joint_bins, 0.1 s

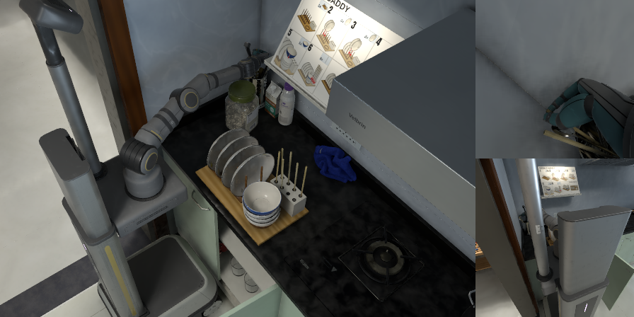R joints -25 73 -36 35 101 29 18, 766 268 1040, 31 91 -28, 89 -38 -25, 0, tips 13 32 104, 13 47 105, 5 37 58. Torso joints 572. Base. Camera -284 -1025 2323, 38 51 -77, 81 -59 0

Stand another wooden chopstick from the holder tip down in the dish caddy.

126 118 133 138 136 124 118 0 128 128 128 128 128 128 128 128 128 128 128 128 128
